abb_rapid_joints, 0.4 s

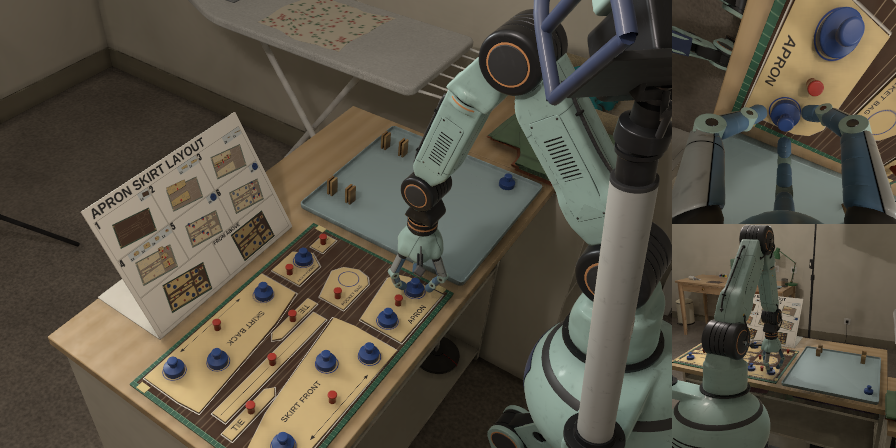R joints 1 24 131 0 17 -1, 338 -7 47, -1 0 -100, 100 0 -1, 45, tips 0 -31 146, 26 16 146, -26 15 147. Torso joints 260. Base. Camera -141 919 1126, 45 -60 -67, -80 -60 0
MoveAbsJ [1.0,24.0,130.7,0.3,16.9,-1.4], vmax, fine, tool0;
g_MoveTo 45.2;
Set_thumb [0.0,-30.8,146.3];
Set_index [26.3,16.2,146.4];
Set_middle [-25.9,15.5,146.6];
Set_torso [259.6];
Set_base [0.0,0.0,0.0];

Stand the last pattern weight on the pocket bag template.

MoveAbsJ [4.8,18.0,130.7,1.8,23.0,-4.4], vmax, fine, tool0;
g_MoveTo 50.4;
Set_thumb [0.0,-33.4,146.1];
Set_index [28.9,17.3,146.3];
Set_middle [-29.4,17.1,146.4];
Set_base [0.0,0.2,0.0];
